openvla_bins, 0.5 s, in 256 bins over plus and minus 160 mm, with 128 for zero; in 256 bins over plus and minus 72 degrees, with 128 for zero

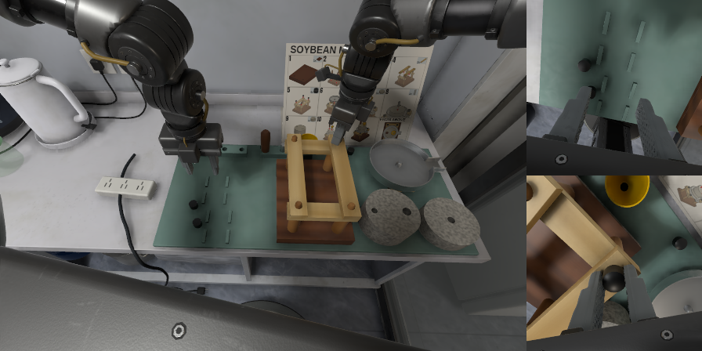R 189 -99 605, -1 57 82, 53 -69 49, 22. L -138 -16 552, 0 57 82, 100 2 -1, 48. Base. Head 12 55. Camera 1379, 0 -57 -82

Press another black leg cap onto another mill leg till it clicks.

128 126 124 128 128 128 81 126 131 131 127 129 130 105 128 128 128 128 128
